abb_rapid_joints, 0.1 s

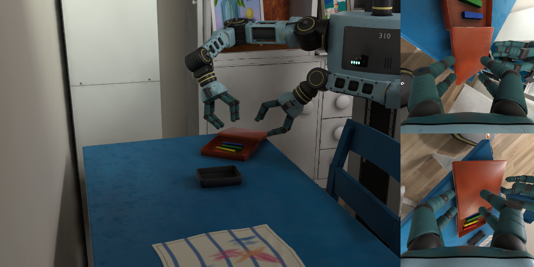R joints 48 89 -58 100 -61 75 82, 410 -370 51, 3 51 -86, -22 84 50, 43, tips 18 -29 131, 19 30 131, -19 30 131, -19 -28 131. L joints 68 3 -88 97 -130 52 16, 384 -236 53, 21 -68 -70, 2 -71 70, 43, tips 19 31 131, 19 -29 131, -19 -29 131, -19 30 131. Torso joints 571. Camera 1789 467 570, -78 -53 -33, -56 83 -2
T_ROB_R: MoveAbsJ [48.1,89.0,-57.6,99.8,-61.3,74.8,82.0], vmax, fine, tool0;
T_ROB_R: g_MoveTo 43.1;
T_ROB_R: Set_thumb [18.5,-29.3,130.9];
T_ROB_R: Set_index [18.6,29.9,130.8];
T_ROB_R: Set_middle [-18.6,30.5,131.2];
T_ROB_R: Set_ring [-18.6,-28.0,130.8];
T_ROB_L: MoveAbsJ [68.2,2.8,-87.7,97.2,-130.4,51.5,15.7], vmax, fine, tool0;
T_ROB_L: g_MoveTo 43.1;
T_ROB_L: Set_thumb [18.6,30.6,131.3];
T_ROB_L: Set_index [18.6,-28.8,130.6];
T_ROB_L: Set_middle [-18.6,-28.9,130.7];
T_ROB_L: Set_ring [-18.6,30.2,131.1];
Set_torso [570.9];

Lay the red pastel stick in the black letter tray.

T_ROB_R: MoveAbsJ [50.5,87.2,-55.2,100.9,-64.5,75.8,87.6], vmax, fine, tool0;
T_ROB_R: g_MoveTo 69.6;
T_ROB_R: Set_thumb [18.5,-46.3,130.9];
T_ROB_R: Set_index [18.6,46.9,130.8];
T_ROB_R: Set_middle [-18.6,46.5,131.2];
T_ROB_R: Set_ring [-18.6,-47.0,130.8];
T_ROB_L: MoveAbsJ [68.5,2.8,-87.5,97.4,-130.1,51.9,15.7], vmax, fine, tool0;
T_ROB_L: g_MoveTo 45.1;
T_ROB_L: Set_thumb [18.6,30.8,131.3];
T_ROB_L: Set_index [18.6,-30.8,131.6];
T_ROB_L: Set_middle [-18.6,-30.2,130.7];
T_ROB_L: Set_ring [-18.6,30.6,131.2];
